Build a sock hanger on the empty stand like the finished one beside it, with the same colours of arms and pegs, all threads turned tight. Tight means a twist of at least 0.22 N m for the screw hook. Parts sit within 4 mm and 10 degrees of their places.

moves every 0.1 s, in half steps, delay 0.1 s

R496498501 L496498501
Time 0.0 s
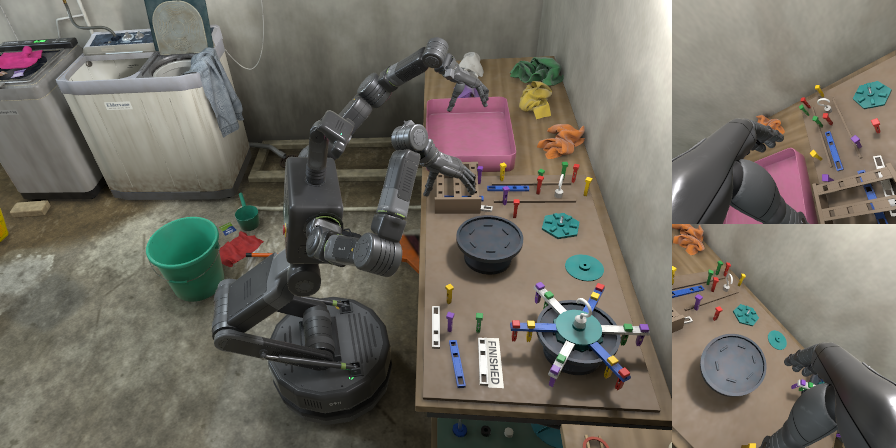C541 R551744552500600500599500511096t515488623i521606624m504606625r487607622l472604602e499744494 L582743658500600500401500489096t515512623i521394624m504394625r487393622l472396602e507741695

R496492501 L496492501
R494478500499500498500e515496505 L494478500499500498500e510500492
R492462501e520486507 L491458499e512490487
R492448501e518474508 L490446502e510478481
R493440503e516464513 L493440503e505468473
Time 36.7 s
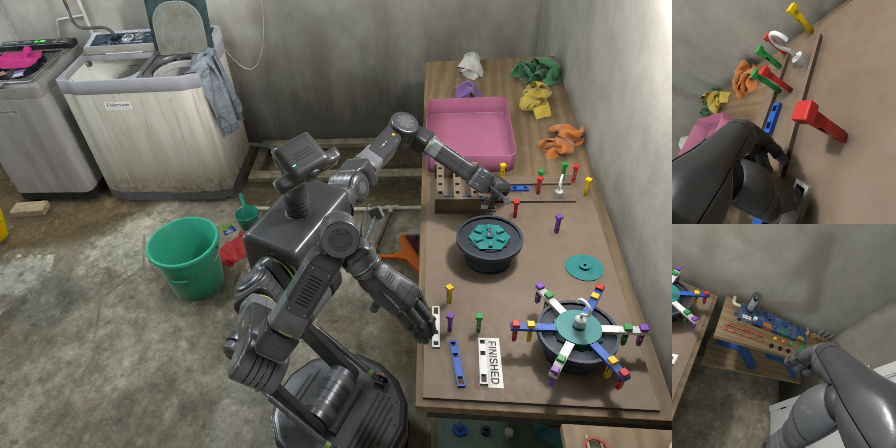C541 R509711417500600500586500450096t515488623i521606624m504606625r487607622l472604602e440719402 L608828631496598522420510441017t514476624i515431626m506457574r490460566l479461560e526752641

L520498497
L514498497t501500500
L508498499
hold
L499496498
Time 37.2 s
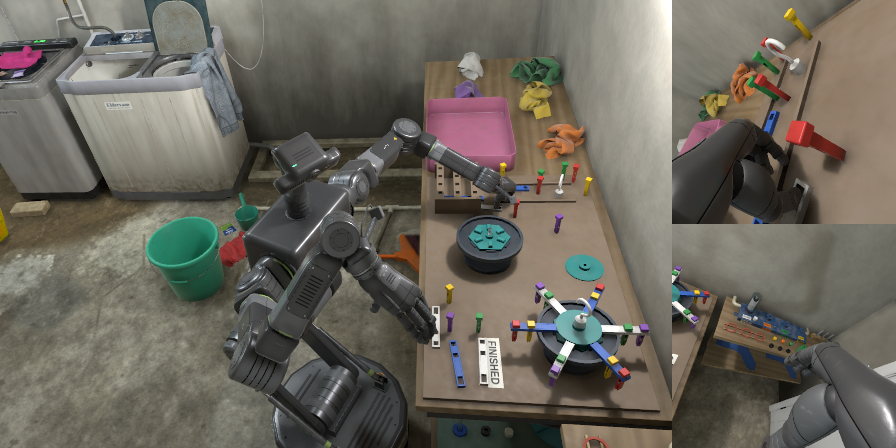C541 R509711417500600500586500450096t515488623i521606624m504606625r487607622l472604602e440719402 L612828631496598522420510441017t515476624i515431626m506457574r490460566l479461560e527756640

L499490498t502500500
L499482498
L499482498
L499486498
L499492498
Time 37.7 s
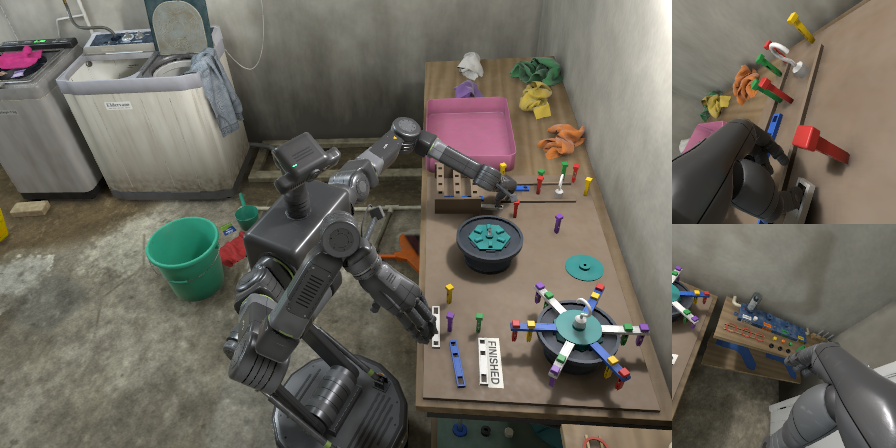C541 R509711417500600500586500450096t515488623i521606624m504606625r487607622l472604602e440719402 L612826631496598522420510441017t516476624i515431626m506457574r490460566l479461560e527755640

L499492498t499500500
hold
hold
Lt499500500
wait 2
L503480514501514504500t500499500i500502500
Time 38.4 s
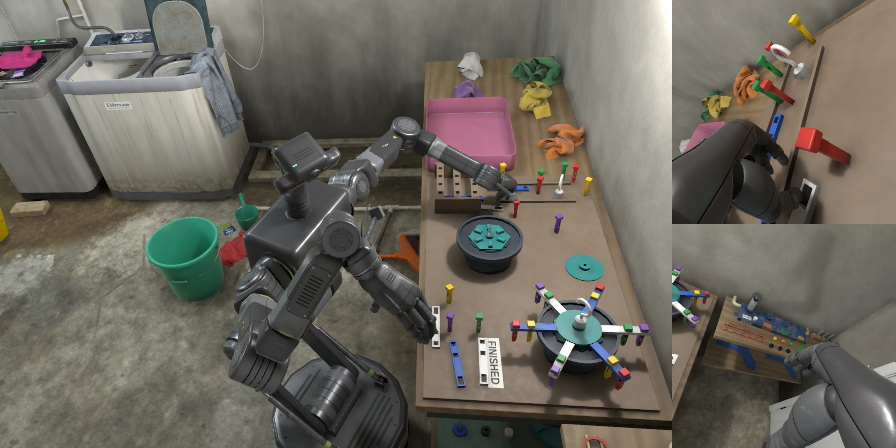C541 R509711417500600500586500450096t515488623i521606624m504606625r487607622l472604602e440719402 L612825631496598522420510441017t515476624i515431626m506457574r490460566l479461560e527755640

L507466529503532507500t500495499i500507499m500499499r500500499l500500499
L514470548506550511500t500498500i500503500m500499500r499500500l500499500
L515488556509562512500t500498500i500503499
L517498562509568512500i500499500m500500501r500500501
L516500560510566509500
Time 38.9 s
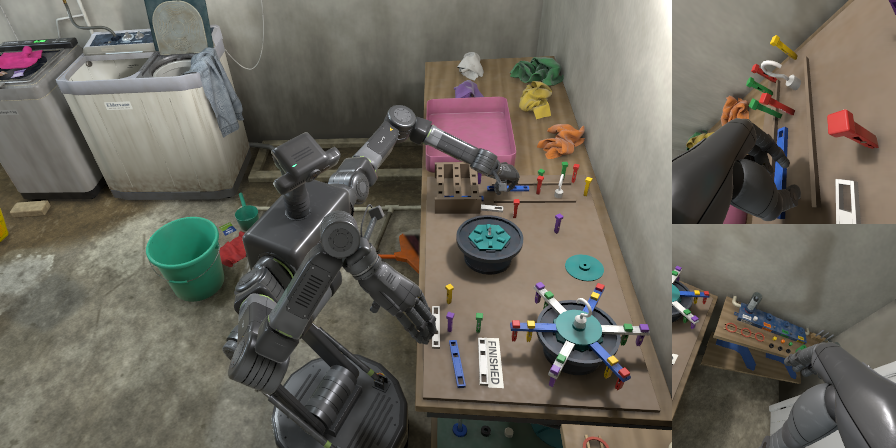C541 R509711417500600500586500450096t515488623i521606624m504606625r487607622l472604602e440719402 L615821642498596528402504479012t515473624i515435625m506456574r490460566l479460560e523742642

L516498548509554507500l500501500
L511498534508540504500
L508496521505526502500
L502498512504516500500
L501498504
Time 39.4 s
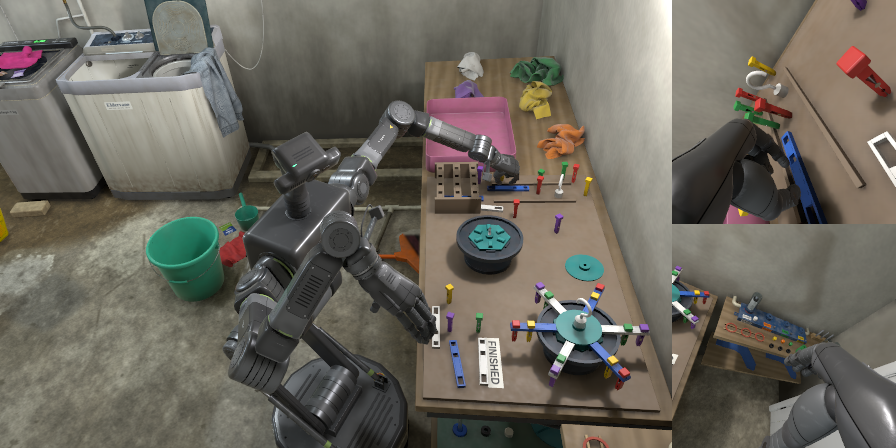C541 R509711417500600500586500450096t515488623i521606624m504606625r487607622l472604602e440719402 L618821651504594533401500512012t515473624i515434625m506456574r490460566l478461560e523740642

L499498503502504499500
hold
hold
hold
L500514504501502502500
L502530510
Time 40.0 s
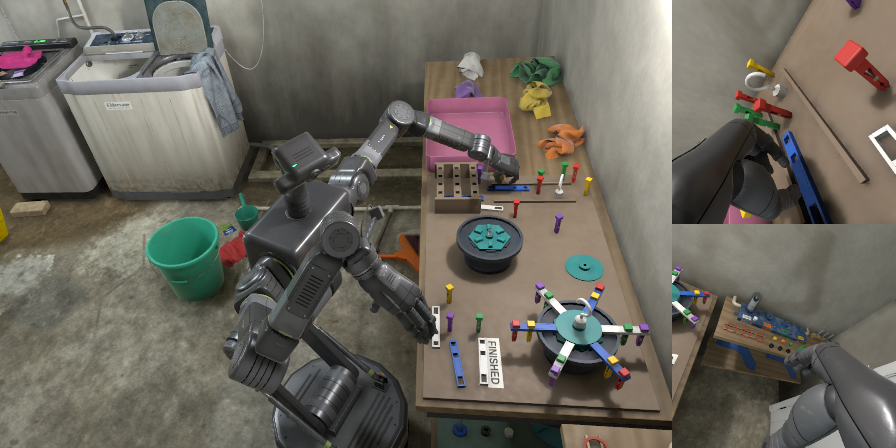C541 R509711417500600500586500450096t515488623i521606624m504606625r487607622l472604602e440719402 L619821652505594534401500514012t515473624i515434625m506456574r490460566l478461560e523741642

L502534510500502500500
L501524508
L500514504
hold
L497506499
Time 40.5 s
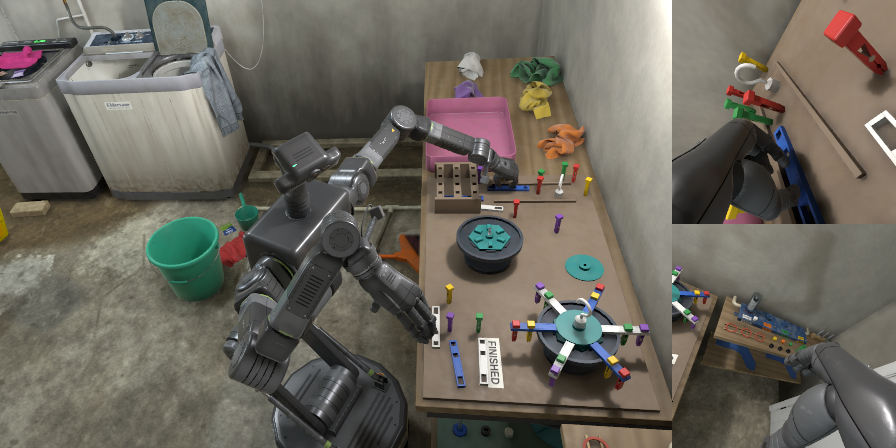C541 R509711417500600500587500450096t515488623i521606624m504606625r487607622l472604602e440719402 L619827654506594534401500515012t515472624i515434625m506456574r490460566l478461560e524745642

L499506498i499499500
L497506486t501501500
L496506472
L495506463t501501501
L493504464t502501501i500499501
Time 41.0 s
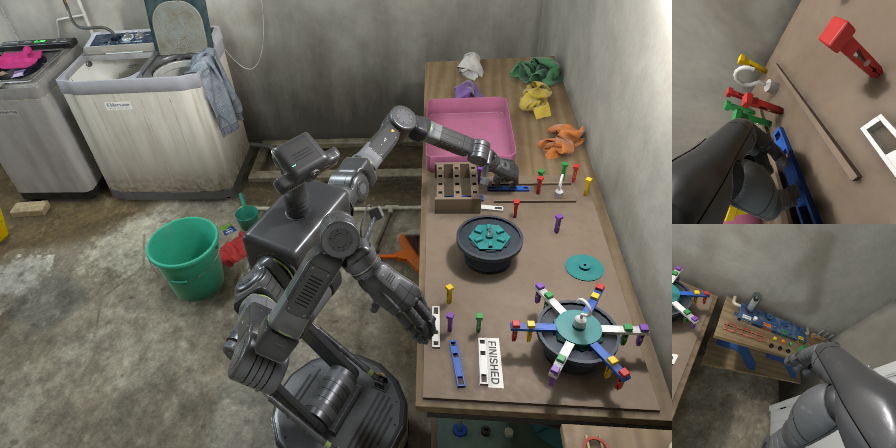C541 R509711417500600500586500450096t515488623i521606624m504606625r487607622l472604602e440719402 L619827652506594534401501515012t514472624i515434625m506456574r490460566l478461560e524745642

L495504474
L496506482
hold
L497504493
L498492488t503502500
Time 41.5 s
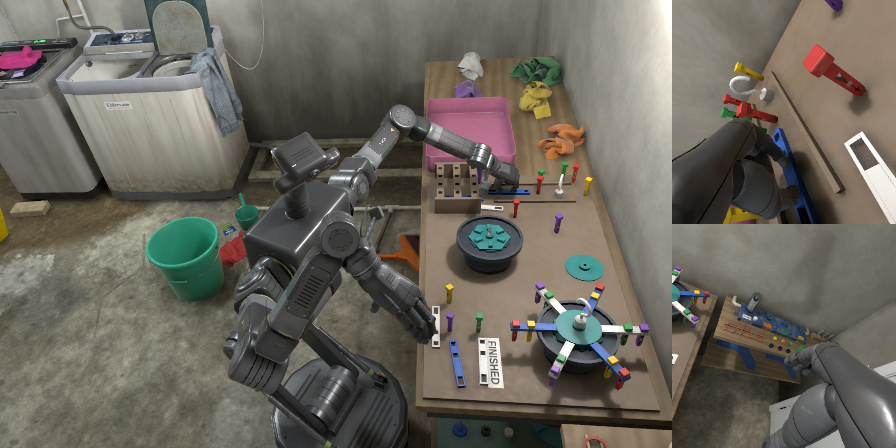C541 R509711417500600500587500450096t515488623i521606624m504606625r487607622l472604602e440719402 L618827647506594534401501515012t514472624i515434626m506456574r490460566l478461560e524744642

L496480484
L497472486i500499500
L498474490t499499500i500500499
L497482493i500501499
L499490496
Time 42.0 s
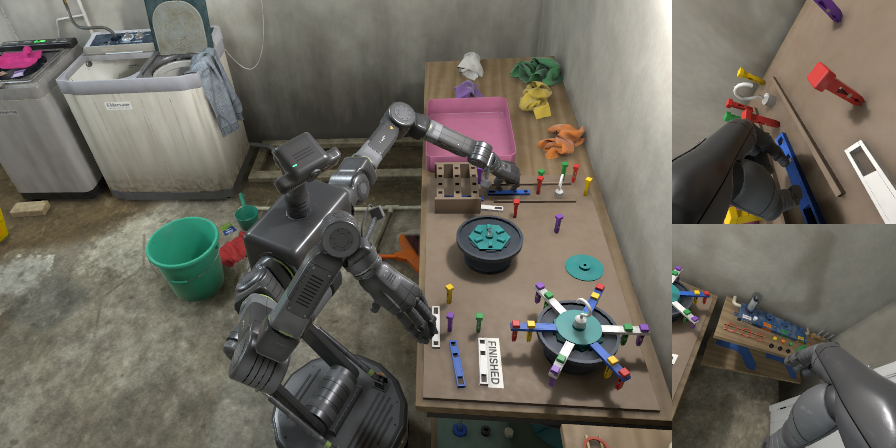C541 R509711417500600500586500450096t515488623i521606624m504606625r487607622l472604602e440719402 L618823645505594534401500515014t516473625i515433625m506456574r490460566l478461560e523741642

L499494498
hold
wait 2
Lt499501500i500498501m500500501
Lt499509501i500490502m499502509
Lt499521502i503476502m498488532
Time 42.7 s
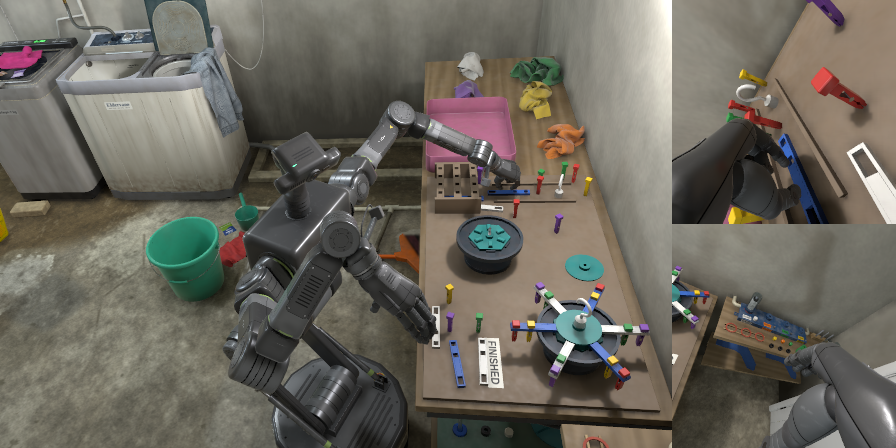C541 R509711417500600500587500450096t515488623i521606624m504606625r487607622l472604602e440719402 L618822645505594534401500515013t515473625i515434625m506456575r490460566l478461560e523741642

Lt500533500i504471500m498458547
Lt501528498i506477498m500445539
Lt501518497i506486498m502455518
Lt500509497i504492498m502478502
Li502495499m501487500
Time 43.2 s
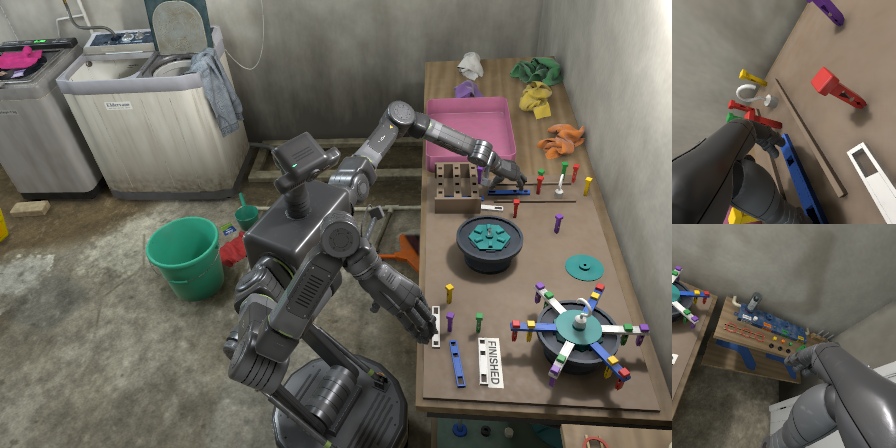C541 R509711417500600500586500450096t515488623i521606624m504606625r487607622l472604602e440719402 L618822645505594534401500515092t515509624i522399626m506404626r490460566l478461560e523741642

Lt500503499i501496499
Lm500494500
hold
hold
L496476501496480501500t500489502i500506501m500505500
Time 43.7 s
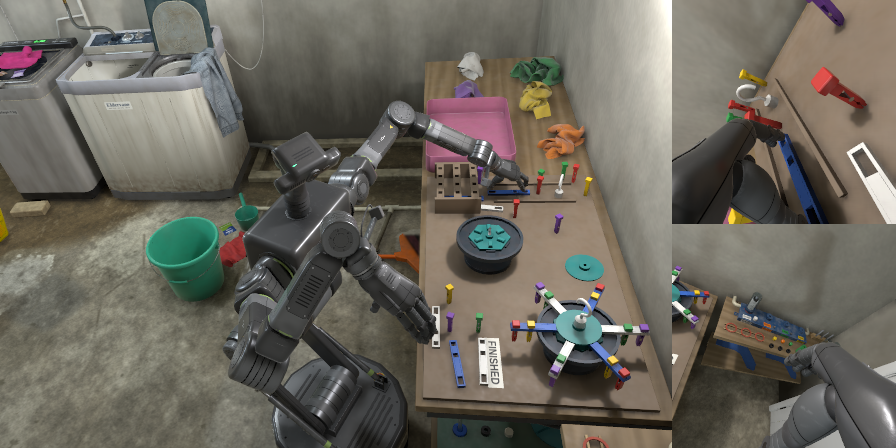C541 R509711417500600500586500450096t515488623i521606624m504606625r487607622l472604602e440719402 L618822645505594534401500515096t515513623i524394624m506394625r490460566l478461560e523741642

L493454505492460501500t500483502i500511501m500511500
L492442507487442499500t500484501i500512501m500512500
L490448508486434497500t500489500m500512500
L490454508486428497500t500490500i500508499m500512500
L488456509485428495500t500487500i500509500m500512500
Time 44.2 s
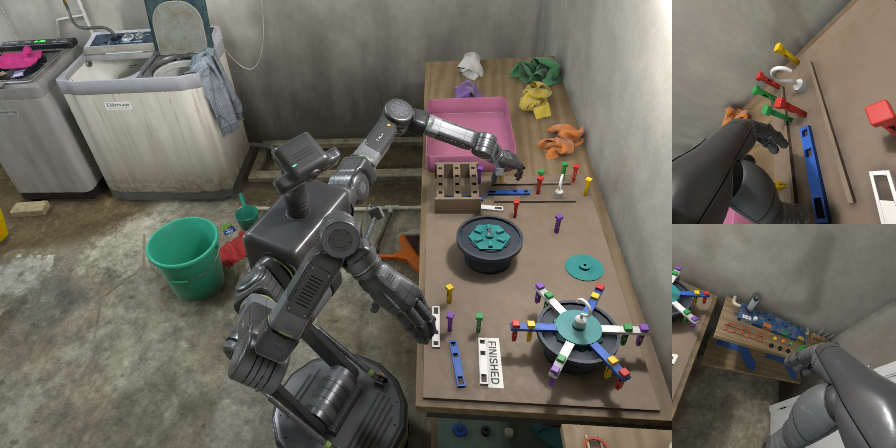C541 R509711417500600500586500450096t515488623i521606624m504606625r487607622l472604602e440719402 L616812646494597525403500474071t515494625i524408626m506408625r490460566l478461560e522739642

L489456511486428492500t500487500i500510500m500512500
L488458509488428492500t500490500i500511500m500512500
L486472509489426489500t500497500i500511500m500511500
L484484508489426489500t500498500i500510500m500505500
L484494508491428488500t500497500m500504500
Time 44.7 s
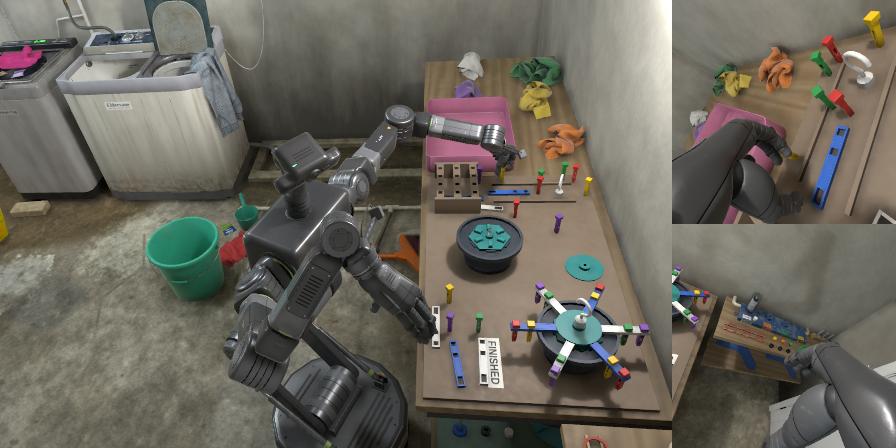C541 R509711417500600500587500450096t515488623i521606624m504606625r487607622l472604602e440719402 L613804648491599508437500422039t515480625i524425626m506427625r490460566l478461560e524744642

L486502507493430488500t500497499i500502499
L488520507497438486500t500492498i500503499m500505499r500500498l501499498
L489540504498450490500t500499500i500501500m500501500r499500500l501500500
L491562504500470494500
L496572500499488498500r500500501l500500501
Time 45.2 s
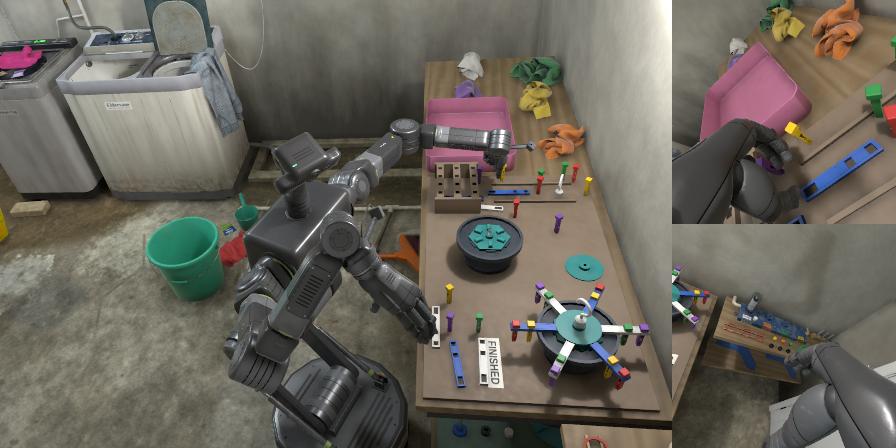C541 R509711417500600500586500450096t515488623i521606624m504606625r487607622l472604602e440719402 L610811650500600500487500401031t515476624i524430625m506430625r490460566l479461559e529757639

L497564499m500499500
L499544498500500500500t500501500
L499524498
L499512498
hold
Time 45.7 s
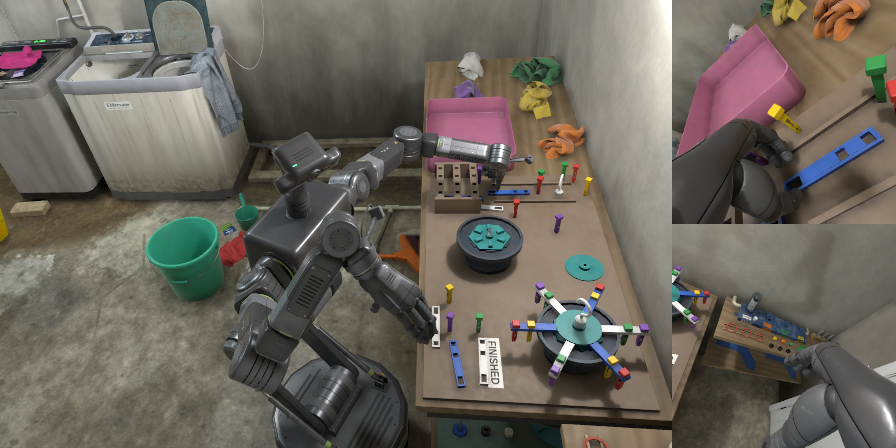C541 R509711417500600500586500450096t515488623i521606624m504606625r487607622l472604602e440719402 L610822650500600500488500401033t515477625i524430626m506429625r490460566l479461560e529762638

hold
hold
L497516499
L498532501
L497538499
L500524500
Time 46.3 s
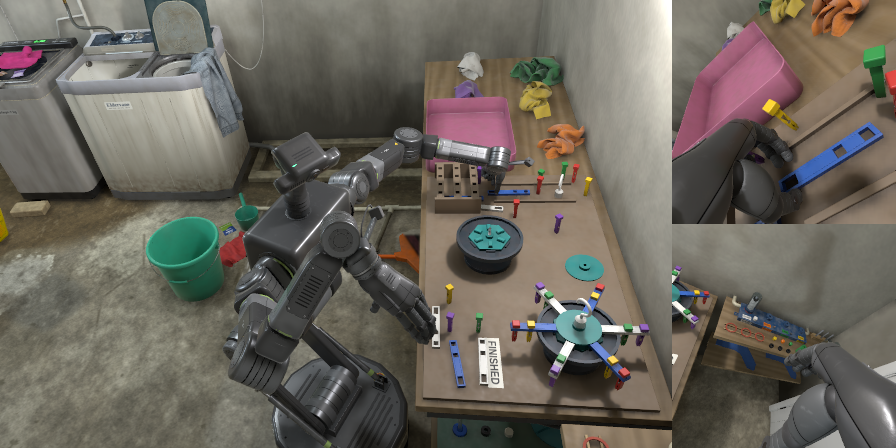C541 R509711417500600500586500450096t515488623i521606624m504606625r487607622l472604602e440719402 L610827650500600500488500401033t515477625i524430626m506429625r490460566l479461560e530764637

L499514498
L499506498
hold
hold
Li500499500
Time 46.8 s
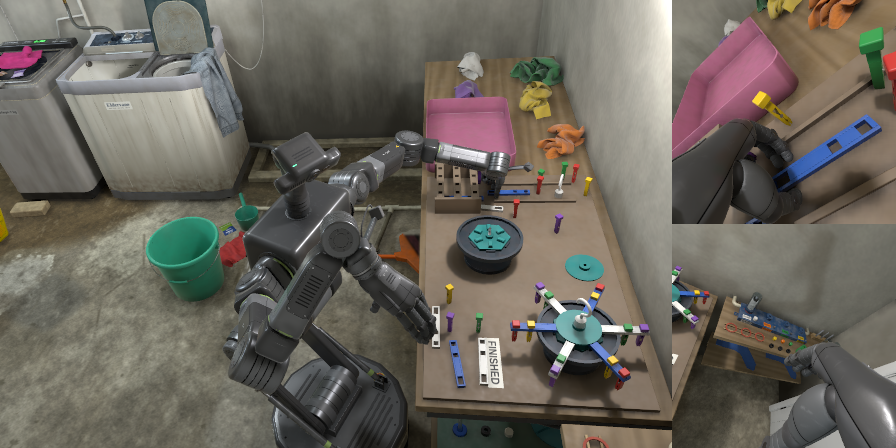C541 R509711417500600500586500450096t515488623i521606624m504606625r487607622l472604602e440719402 L610830650500600500488500401033t515477624i523430626m506429625r490460566l479461560e530766637

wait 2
Lt500495500i500505500m500505500
hold
Lt500495500i500506500m500505500
Lt500495500i500506500m500505500
L498500501500500500500t500494500i500506500m500505500
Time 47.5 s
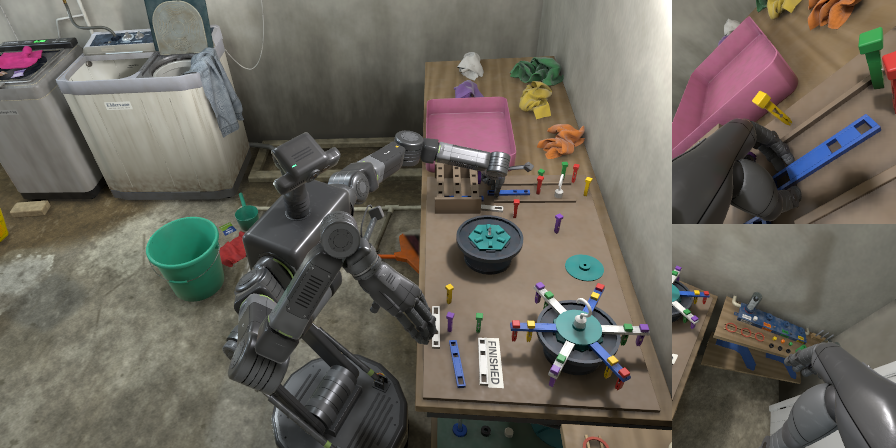C541 R509711417500600500586500450096t515488623i521606624m504606625r487607622l472604602e440719402 L610830650500600500488500401024t515474625i524436626m506435625r490460566l479461560e530766637

Li500506500m500505500
Li500502500m500505500
Lt500496499i500502499m500501500
Lt501488497i499505498m500503498r500500499l500500499
Lt501480494i499509497m500506496r500500497l500500497
L499500498t502475491i498512496m500510495l501500497
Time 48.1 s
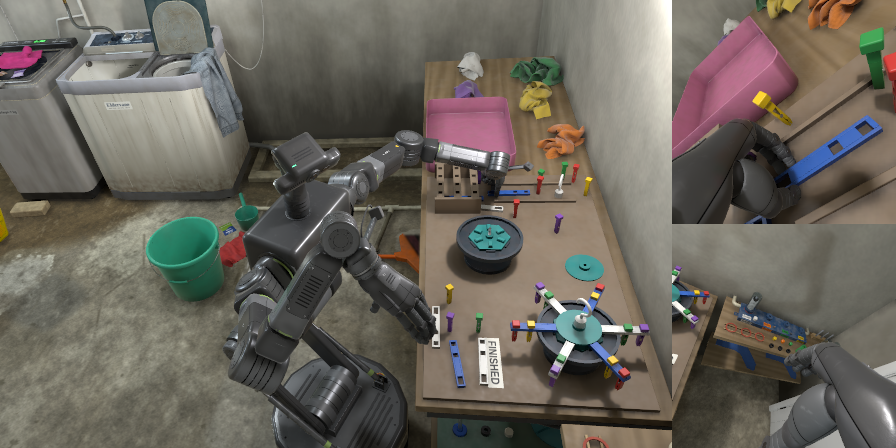C541 R509711417500600500586500450096t515488623i521606624m504606625r487607622l472604602e440719402 L610830650500600499488499401018t515473625i524439626m506439626r490460566l479461559e530765637

Lt502476492r500500497
L499482498m499510496r500500497l501499498
L499450498l501500498
L500414500r500500497l500500498
L497390499r500500497l500500498
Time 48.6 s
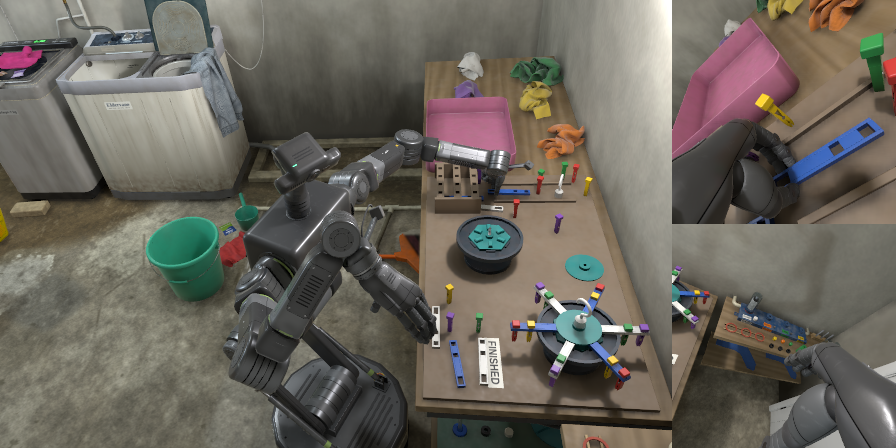C541 R509711417500600500586500450096t515488623i521606624m504606625r487607622l472604602e440719402 L610826650500600499488499401016t515471624i524440626m506439625r490460561l479460555e530764637

L493390481500510500500
L485408448500526500500r500499497l500499498
L477434415500540500500
L471454395500550500500e470428516
L468466386498554501500t503477493r499499499l500499499e476442509
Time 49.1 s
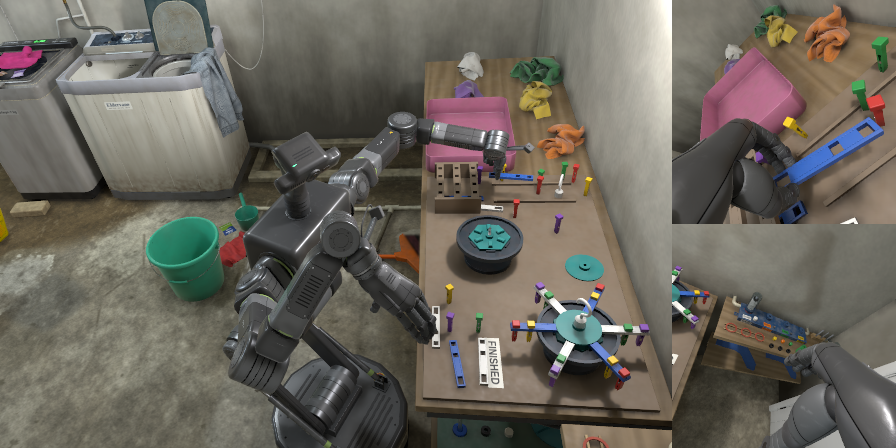C541 R509711417500600500586500450096t515488623i521606624m504606625r487607622l472604602e440719402 L607802638500600500469500405016t515471624i524439626m506439625r490459557l479460552e524744642

L467472382498556501500e479454506
L467472384498556501500e484468504
L469470383498556501500r500498499l500499499e489486504
L469468383498556501500e496496501
L469470383500556500500
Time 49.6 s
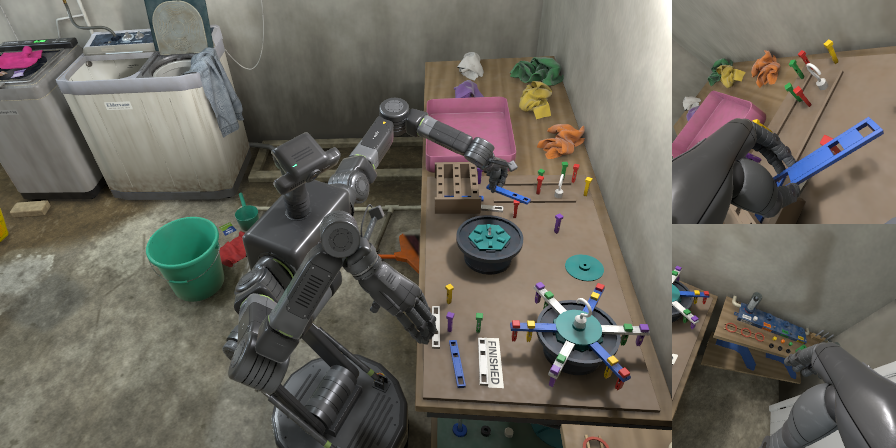C541 R509711417500600500586500450096t515488623i521606624m504606625r487607622l472604602e440718402 L599795610500600500429500430016t515470625i524439626m506439625r490458556l478458551e521738643

L469472383500558500500
L469474383498556501500
L469480383498556501500
L468490382498558501500
L468498380500558500500
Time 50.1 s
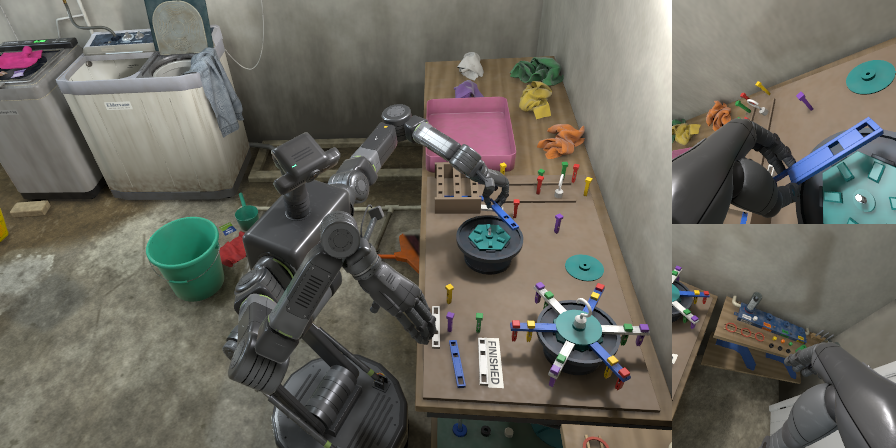C541 R509711417500600500586500450096t515488623i521606624m504606625r487607622l472604602e440719402 L592790584500600500406500467016t515470625i524439626m506439625r490457556l478458551e524745642

L470500379500558500500
L475514398498548501500
L481542432498532501500
L489558466500516500500
L493552488
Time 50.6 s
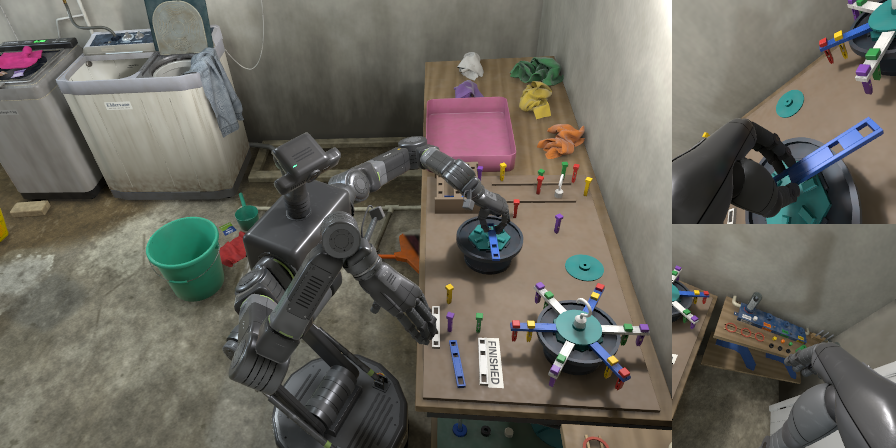C541 R509711417500600500586500450096t515488623i521606624m504606625r487607622l472604602e440719402 L586793558500600500400500510016t515470625i524439626m506439625r490457556l478458551e535768632

L497532499
L499518503
hold
Lt504478492
hold
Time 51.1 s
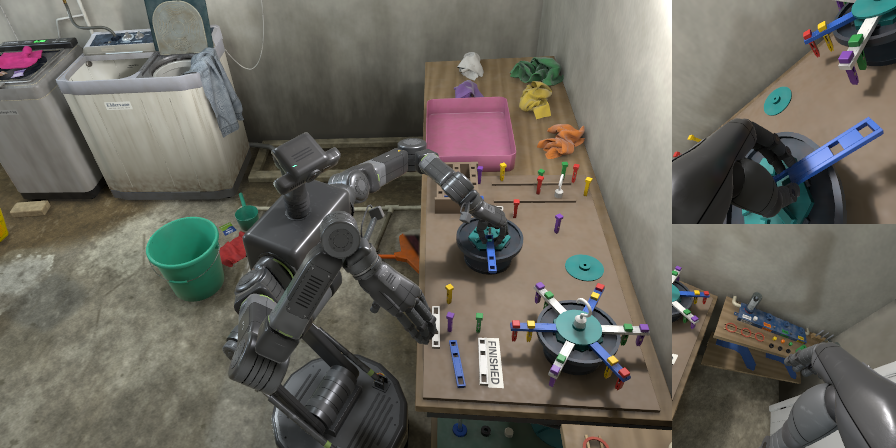C541 R509711417500600500586500450096t515488623i521606624m504606625r487607622l472604602e440719402 L585802557500600500401500512016t515470625i524439626m506439625r490457556l478458551e533770633

hold
L502500499497500499500
L504502500496498500500
L504506500
L500510500
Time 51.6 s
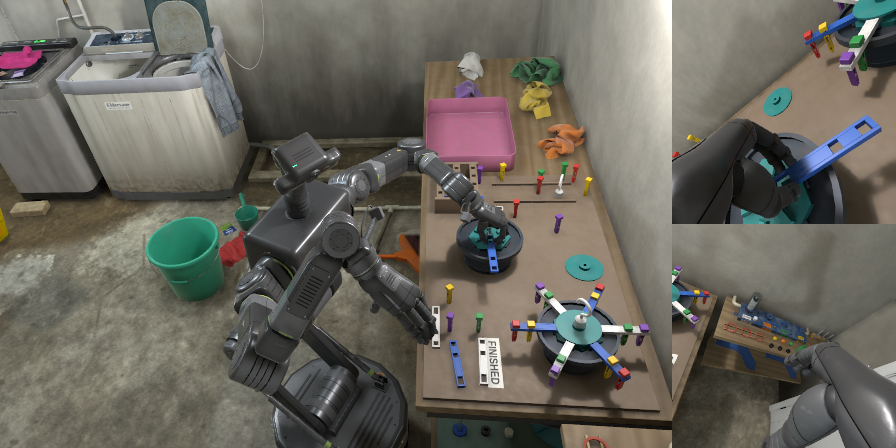C541 R509711417500600500586500450096t515488623i521606624m504606625r487607622l472604602e440719402 L586802557500600499401500512016t516470624i524439626m506439625r490457556l478458551e533769633

L499512498
L499512498
L499510498
L497510499
L497506499
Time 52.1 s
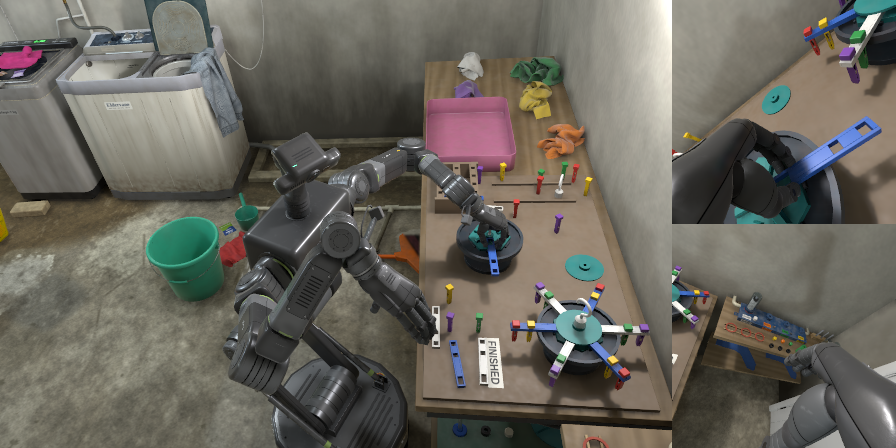C541 R509711417500600500586500450096t515488623i521606624m504606625r487607622l472604602e440719402 L586805557500600498401500512016t516470624i524439626m506439625r490457556l478458551e533770634

hold
hold
Le500492504
Le502476506
Le503464507
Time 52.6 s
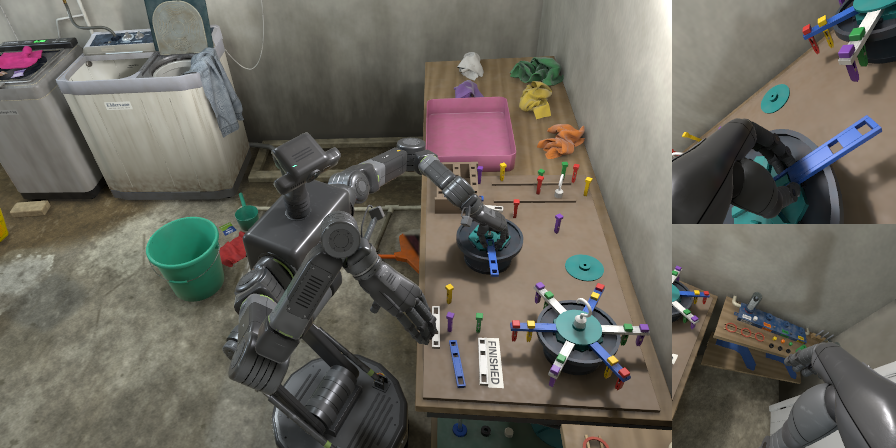C541 R509711417500600500586500450096t515488623i521606624m504606625r487607622l472604602e440719402 L586806557500600498401500512016t516470624i524439626m506439625r490457556l478458551e533768634

Le504462505
Le502466506
Le503468503
hold
Le503478501
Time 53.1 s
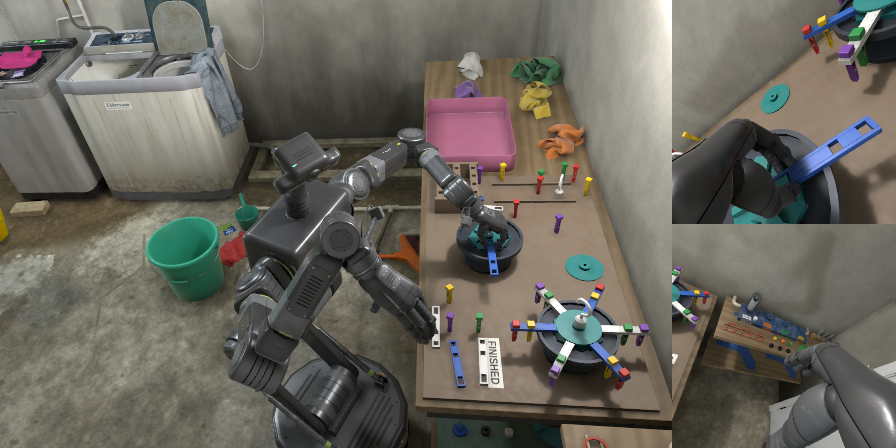C541 R509711417500600500586500450096t515488623i521606624m504606625r487607622l472604602e440718402 L586806557500600498401500512016t515470624i524439626m506439625r490457556l478458551e533761635

hold
Le501482502
hold
Lt502478493i498513496e503480501
hold
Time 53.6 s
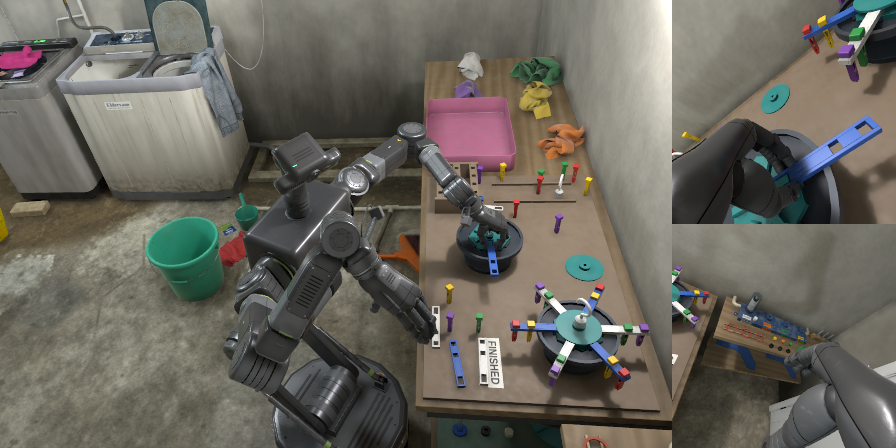C541 R509711417500600500587500450096t515488623i521606624m504606625r487607622l472604602e440719402 L586806557500600498401500512016t515470624i524439626m506439625r490457556l478458551e534756635

Le503484501
hold
L500498500e503486501
Le502488499
hold
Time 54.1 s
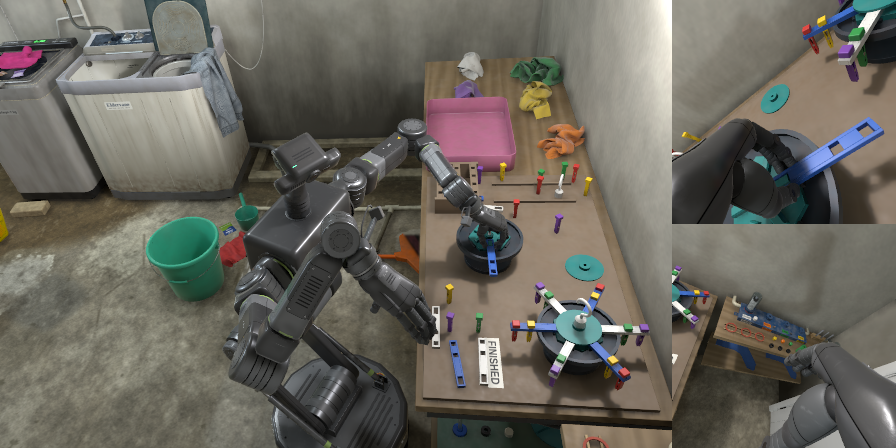C541 R509711417500600500587500450096t515488623i521606624m504606625r487607622l472604602e440718402 L586806557500600498401500512016t515471625i524440626m506439625r490457556l478458551e534753635

Le503488501
hold
Re498498501 Le500482500
hold
Re498500501 Le500482500
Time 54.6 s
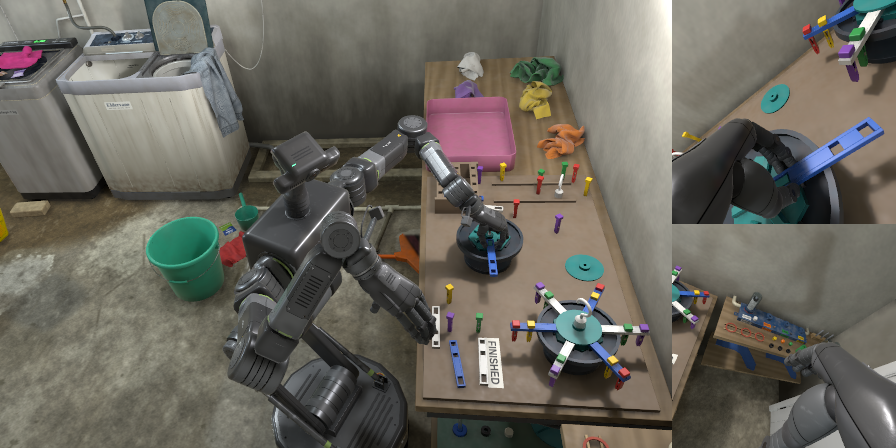C541 R509711417500600500586500450096t515488623i521606624m504606625r487607622l472604602e440718402 L586806557500600498401500511016t515471625i524440626m506439625r490457556l478458551e534750635

hold
Re500500500 Le501480497
Le501480497
Re498498501 Le501476497
Le499476498
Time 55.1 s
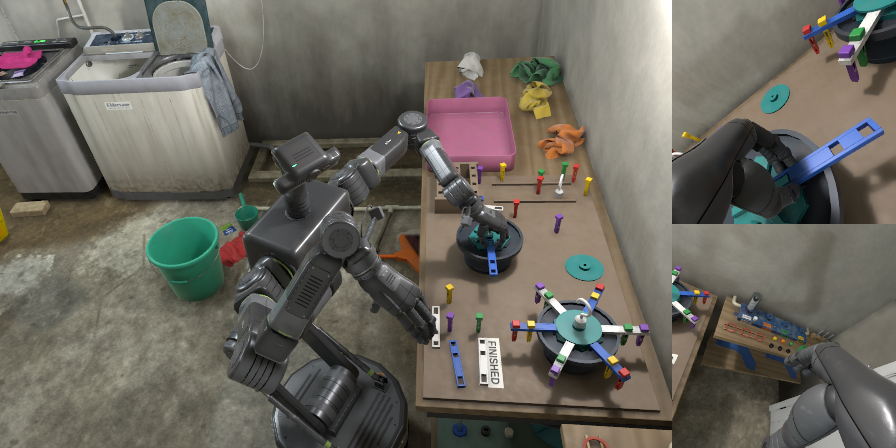C541 R509711417500600500587500450096t515488623i521606624m504606625r487607622l472604602e439718402 L586806557500600498401500512016t515471625i524440626m506439625r490457556l478458551e534746635

hold
hold
hold
hold
Lt503480494i498511496m499509496
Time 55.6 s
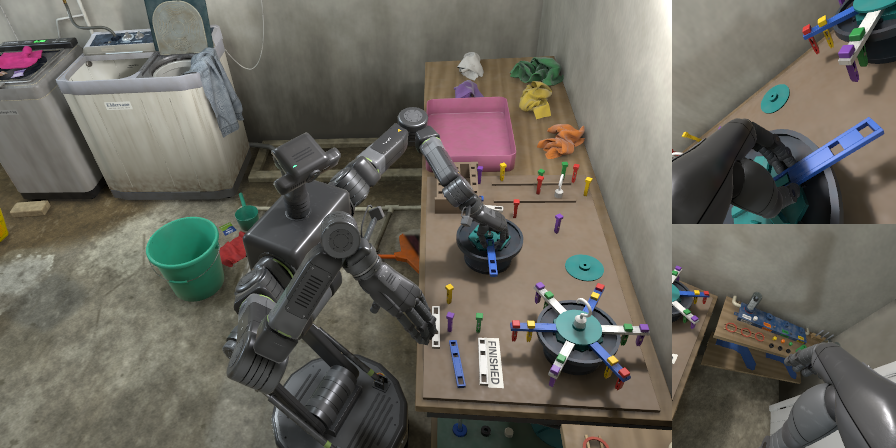C541 R509711417500600500587500450096t515488623i521606624m504606625r487607622l472604602e439718402 L586806557500600498401500512016t515471625i524440626m506439625r490457556l478458551e534743634

Lt501491498i499505499m500504499
Lt500501500i500499500m501500500
Lm500499500
Lt500501500i500498500m500498500
Lt500501500i500498500m500497500
Lt500503500i500496500m500496500
Lt500508500i500491500m500492500r500502504l500502503
Lt500508499i500492499r500501504l501503505
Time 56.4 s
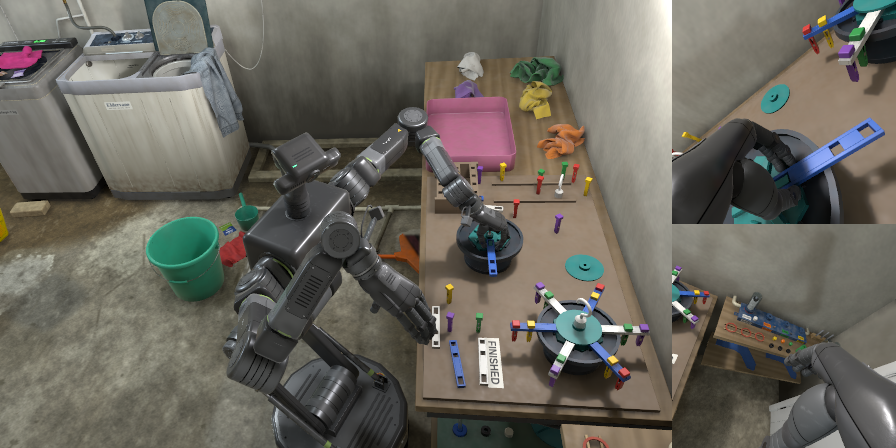C541 R509711417500600500586500450096t515488623i521606624m504606625r487607622l472604602e439718402 L586806557500600498401500512027t515476625i524434626m506433625r490458557l478458551e534743634

Li500495499r500502507l500501503
Lt500501500l501501505
Lt500497500r500500503
Lr500500502l501501504
L497496499r500500502
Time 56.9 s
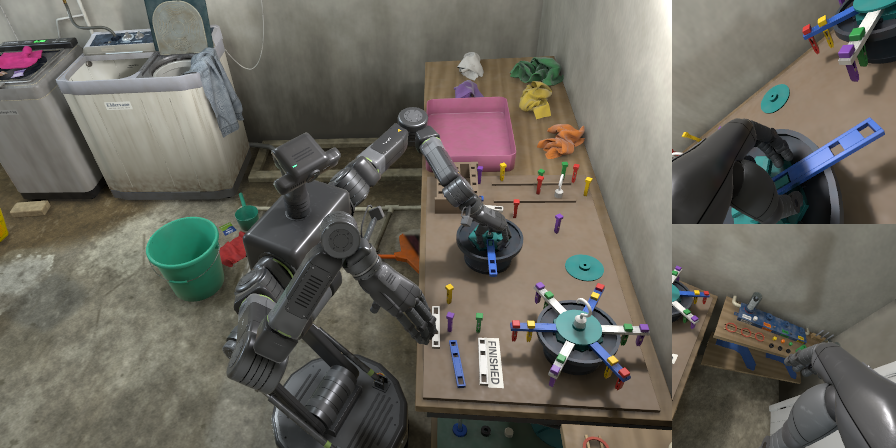C541 R509711417500600500586500450096t515488623i521606624m504606625r487607622l472604602e439718402 L586806557500600498401500512035t515479624i524429625m506429625r490459563l479461558e534743634

L497494499
L499474496r500500502e498504505
L498450494e499506503
L485448465e521494482
L467468425502498499500e554470444
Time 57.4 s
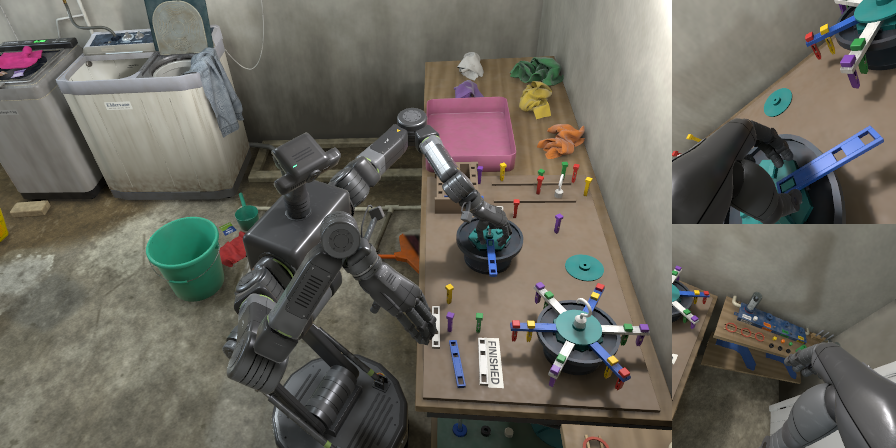C541 R509711417500600500587500450096t515488623i521606624m504606625r487607622l472604602e439718402 L585799555500600498401500511034t515478624i524429625m506429625r490459566l479461559e535743634

L456490393502496499500e576450412
L452498383
L452498383500496500500
L451498386500496500500
L451500386500494500500e553460363
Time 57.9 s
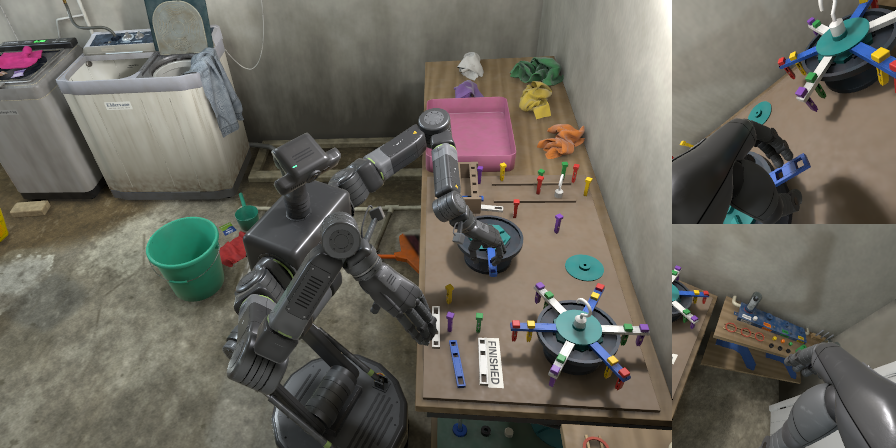C541 R509711417500600500586500450096t515488623i521606624m504606625r487607622l472604602e439718402 L575798530500600499400500508034t515478624i524429625m506429625r490459566l479461559e550734614

L452502388e539462359
L452508388500496500500
L452514390500496500500
L452520390500496500500
L453522392500496500500e497506362
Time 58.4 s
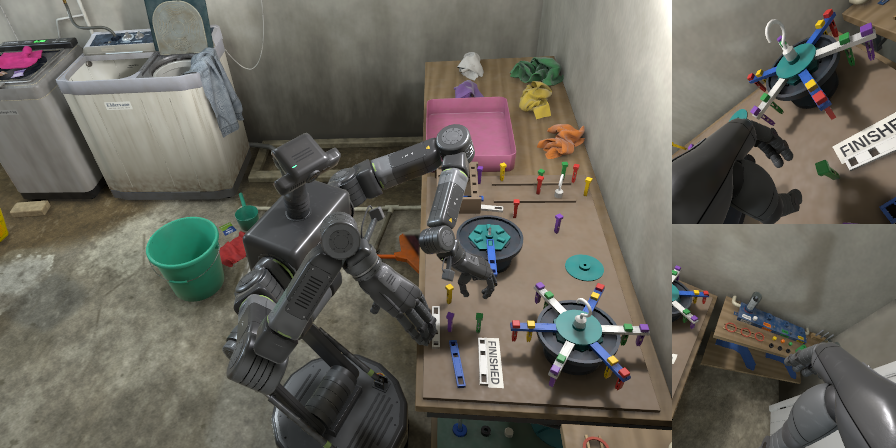C541 R509711416500600500586500450096t515488623i521606624m504606625r487607622l472604602e439718402 L563800502500600500400500504034t515478624i524429625m506429625r490459566l479461559e560727579

L454526393500496500500
L455530397500496500500
L457544403
L460564410500498500500e473546393
L468570426
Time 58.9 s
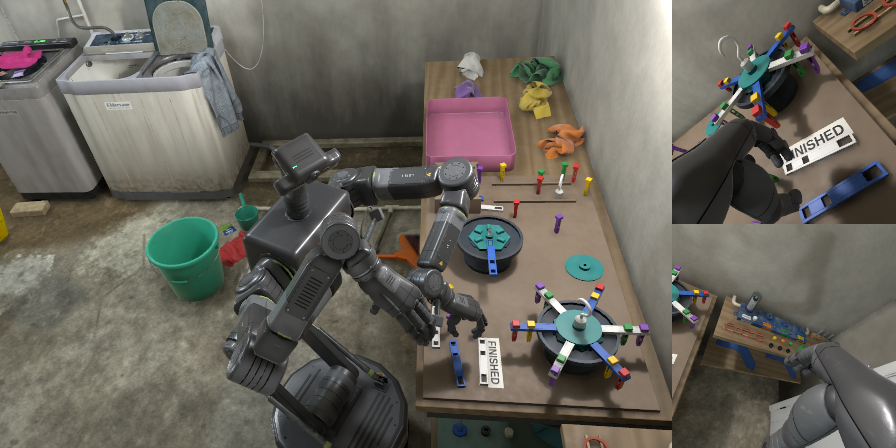C541 R509711416500600500586500450096t515488623i521606624m504606625r487607622l472604602e439718402 L551811473500600501400500501034t515478624i524429625m506429625r490459566l479461559e555735541

L473564440497498499500
L483546459497498499500
L490530478
L495516493
hold
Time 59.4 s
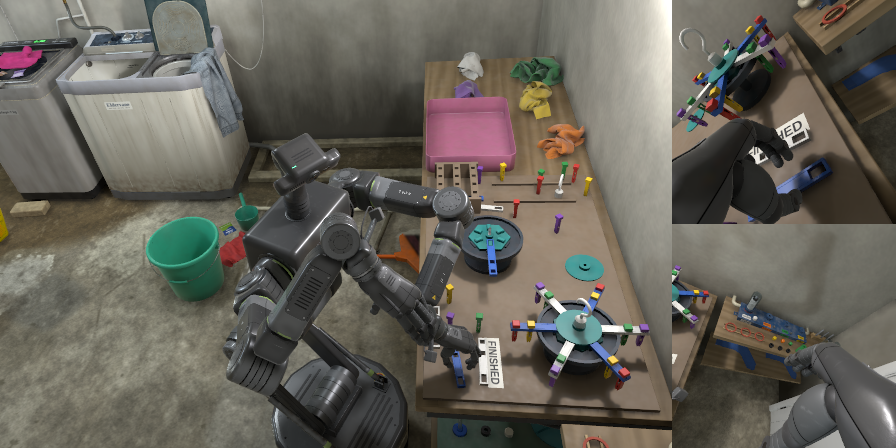C541 R509711416500600500586500450096t515488623i521606624m504606625r487607622l472604602e439718402 L547822463500600501400500500034t515478624i524429625m506429625r490459566l479461559e551743530

hold
hold
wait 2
L500498504
L500498506
hold
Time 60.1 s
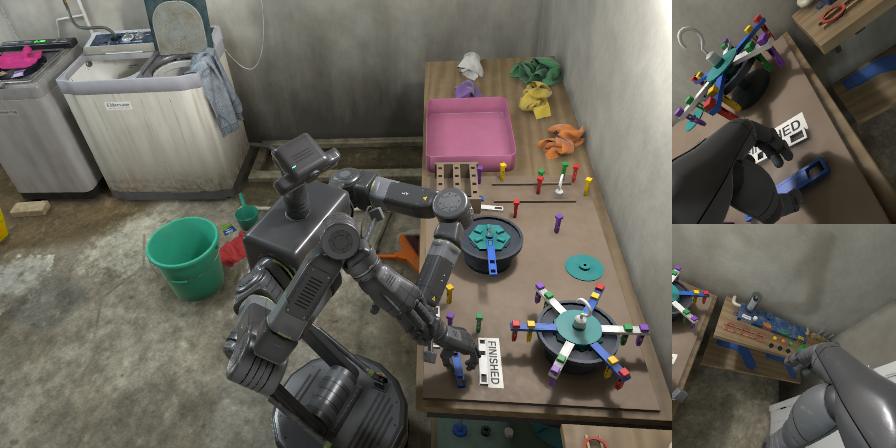C541 R509711416500600500586500450096t515488623i521606624m504606625r487607622l472604602e439718402 L547823463501600500400501500034t515478624i524429625m506429625r490459566l479461559e551744530

hold
hold
L499514503500498500500
L498530501
L498534501501498502500
L499524503e498514494
